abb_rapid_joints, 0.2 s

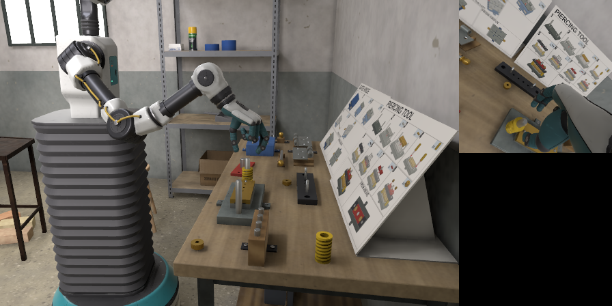R joints 43 33 83 27 -88 3, 589 -461 138, 0 0 -100, 99 -15 0, 47, tips 15 16 125, 24 78 125, 7 78 125, -10 40 66, -21 39 59. Torso joints 333. Base. Camera 555 -1431 411, -2 96 -28, 100 2 -1
MoveAbsJ [43.3,32.6,83.3,27.3,-87.8,3.1], vmax, fine, tool0;
g_MoveTo 47.3;
Set_thumb [15.0,15.6,124.8];
Set_index [24.1,78.0,125.4];
Set_middle [6.6,77.8,125.3];
Set_ring [-9.9,40.1,66.2];
Set_little [-21.0,39.0,59.4];
Set_torso [333.4];
Set_base [0.0,0.0,0.0];

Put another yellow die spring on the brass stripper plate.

MoveAbsJ [43.4,32.8,82.4,27.6,-87.3,2.8], vmax, fine, tool0;
g_MoveTo 47.2;
Set_thumb [14.9,15.8,124.8];
Set_middle [6.6,78.6,125.2];
Set_ring [-9.9,40.1,66.3];
Set_little [-20.7,39.0,59.4];
Set_base [3.6,-9.6,0.0];
